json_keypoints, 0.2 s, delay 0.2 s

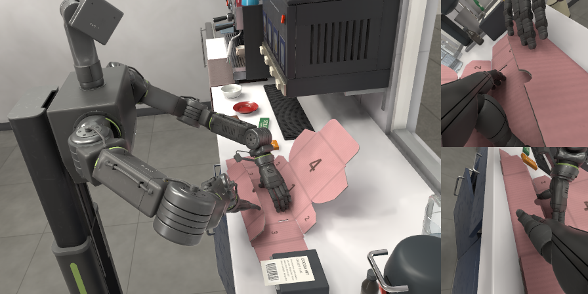R 376 -130 913, -6 -7 -100, 59 80 -9, 25, tips 46 87 63, 22 121 81, 4 128 86, -9 122 82, -36 105 68. L 505 0 881, 1 -1 -100, -24 97 -2, 81, tips 12 31 89, 17 -111 89, 2 -112 90, -11 -111 88, -26 -105 70. Base. Camera 315 -1042 1725, 4 86 -51, 99 -10 -8
{"right": {"points": [382.7, -120.7, 1032.9, 362.6, -147.5, 915.6, 388.9, -111.7, 911.4], "thumb": [46.4, 87.4, 62.5], "index": [22.2, 120.8, 81.1], "middle": [3.9, 128.4, 85.8], "ring": [-9.4, 121.6, 82.2], "little": [-35.5, 104.7, 68.5]}, "left": {"points": [503.5, 1.7, 1001.2, 492.6, 48.9, 880.5, 517.2, -48.7, 882.0], "thumb": [12.5, 31.4, 88.7], "index": [17.5, -110.7, 89.4], "middle": [2.2, -112.4, 90.0], "ring": [-10.8, -110.8, 87.5], "little": [-26.1, -105.2, 69.8]}, "base": [0.0, 0.0, 0.000]}

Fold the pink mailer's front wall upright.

{"right": {"points": [341.5, -138.8, 1052.0, 329.0, -154.7, 931.6, 352.8, -117.3, 932.4], "index": [22.2, 120.7, 81.3], "middle": [3.6, 128.5, 85.7], "ring": [-17.3, 123.6, 79.6], "little": [-33.3, 103.4, 71.6]}, "left": {"points": [504.1, 2.4, 993.0, 492.0, 50.9, 872.8, 516.4, -46.7, 873.1], "thumb": [12.6, 29.6, 90.7], "index": [17.4, -109.7, 89.4], "middle": [5.5, -99.6, 96.9], "ring": [-10.6, -111.3, 88.0], "little": [-26.1, -105.6, 70.1]}}
